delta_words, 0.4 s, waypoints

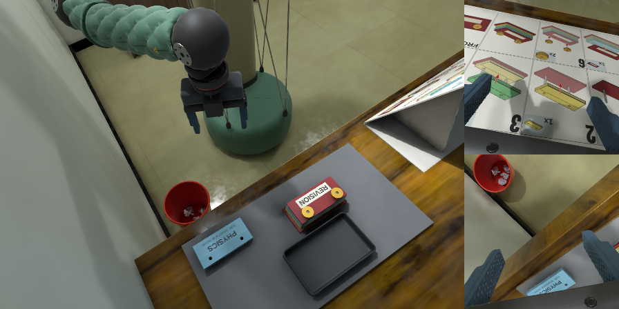R -75 472 381, 0 100 0, 100 0 6, 90. L 528 409 555, 0 100 0, 86 0 50, 110. Base. Camera 654, -9 84 54, 99 10 0

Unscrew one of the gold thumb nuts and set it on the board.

R right 76 down 21 near 55 cw 38 L right 0 B500500500
